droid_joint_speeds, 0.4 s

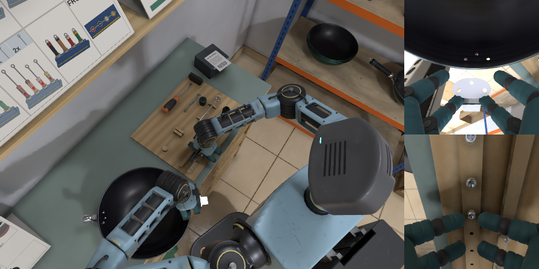R joints 67 14 -95 87 63 -85 59, 427 -23 16, 4 -13 -99, 95 31 0, 12, tips 19 -14 109, 19 14 110, -19 14 109, -19 -14 109. L joints 100 72 -118 143 -90 64 39, 270 160 132, -13 -27 -95, 88 -47 1, 53, tips 18 34 131, 19 -35 131, -19 -18 134, -19 18 134. Torso joints 777. Base. Camera 105 348 1090, 32 -34 -88, -60 -80 9

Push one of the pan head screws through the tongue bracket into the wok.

[0.00, 0.00, 0.00, 0.00, 0.00, 0.00, 0.00, 0.98, 0.000, 0.012, 0.000, 0.000, -0.014, -0.002, 0.000, -0.013, 0.000, 0.000, 0.013, -0.003, 0.00, 0.00, 0.00, 0.00, 0.00, 0.00, 0.00, 0.53, 0.000, 0.000, 0.000, 0.000, 0.000, 0.000, 0.000, 0.000, 0.000, 0.000, 0.000, 0.000, 0.000, 0.000, 0.000, 0.000]
